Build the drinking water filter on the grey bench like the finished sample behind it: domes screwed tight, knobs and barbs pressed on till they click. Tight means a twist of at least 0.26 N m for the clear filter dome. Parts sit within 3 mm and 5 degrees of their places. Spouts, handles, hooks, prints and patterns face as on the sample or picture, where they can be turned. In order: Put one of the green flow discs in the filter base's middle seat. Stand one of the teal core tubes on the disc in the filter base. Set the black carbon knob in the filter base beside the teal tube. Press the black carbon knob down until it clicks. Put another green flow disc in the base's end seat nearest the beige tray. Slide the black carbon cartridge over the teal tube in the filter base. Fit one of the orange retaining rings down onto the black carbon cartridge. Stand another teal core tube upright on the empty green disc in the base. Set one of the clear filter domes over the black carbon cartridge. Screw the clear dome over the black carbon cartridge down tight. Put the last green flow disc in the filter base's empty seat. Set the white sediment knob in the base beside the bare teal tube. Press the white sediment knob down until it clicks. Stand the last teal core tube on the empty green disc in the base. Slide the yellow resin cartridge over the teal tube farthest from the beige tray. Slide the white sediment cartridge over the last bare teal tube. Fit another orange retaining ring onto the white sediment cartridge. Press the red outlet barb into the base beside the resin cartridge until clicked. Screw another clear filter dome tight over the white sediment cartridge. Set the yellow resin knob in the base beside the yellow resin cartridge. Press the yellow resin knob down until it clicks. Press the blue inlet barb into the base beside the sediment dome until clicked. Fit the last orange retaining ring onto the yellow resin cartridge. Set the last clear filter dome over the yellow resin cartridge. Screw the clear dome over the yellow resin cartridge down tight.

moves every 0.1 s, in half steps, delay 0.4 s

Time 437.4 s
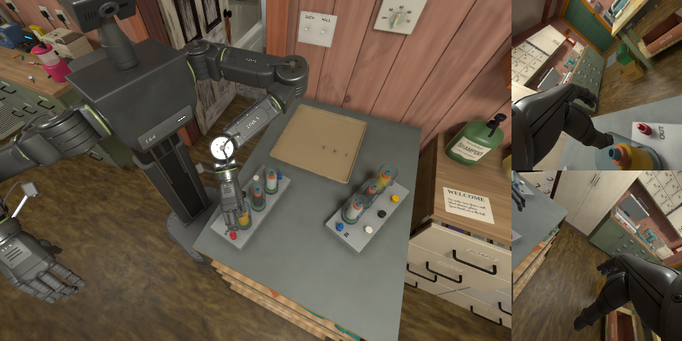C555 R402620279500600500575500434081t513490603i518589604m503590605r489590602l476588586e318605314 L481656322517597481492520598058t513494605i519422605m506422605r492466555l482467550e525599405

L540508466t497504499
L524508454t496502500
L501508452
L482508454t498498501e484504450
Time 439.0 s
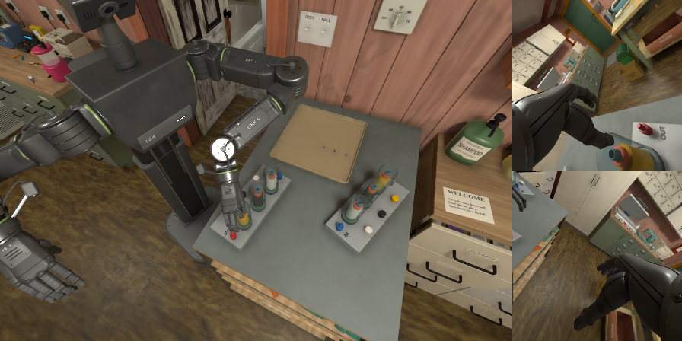C555 R402620279500600500575500434081t513490603i518589604m503590605r489590602l476588586e318605314 L481656321517597481492520598059t513494605i519422605m506422605r492466555l482467550e525599404

hold
hold
hold
Lt504501500
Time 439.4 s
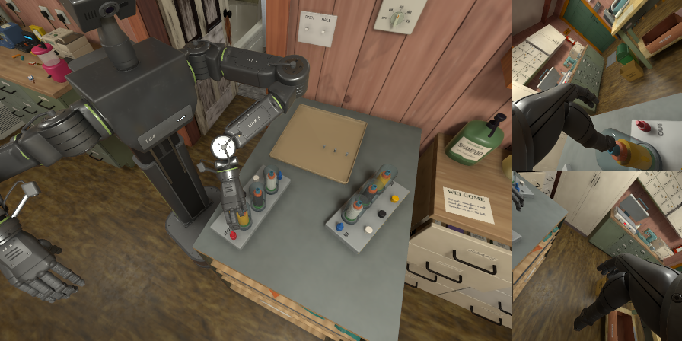C555 R402620279500600500575500434081t513490603i518589604m503590605r489590602l476588586e318605314 L481656322516597482492520598063t513498604i519422605m506422605r492466555l482467550e525600405

L500504504502498501500t504503500i501498500m500498500
Re501500498 L502496508506490506500e499488494
L504490512508482510500
L509490520513474513500
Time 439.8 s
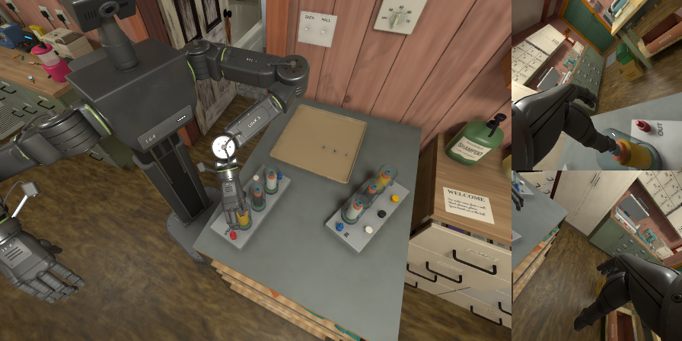C555 R402620279500600500575500434081t513490603i518589604m503590605r489590602l476588586e318605314 L481656323516597482492520598065t513500605i519422605m506422605r492466555l482467550e525599405

L511494528514470516500t498499500
L513500532515468518500t496498500
L514502534515470518500
L515504533515470518500
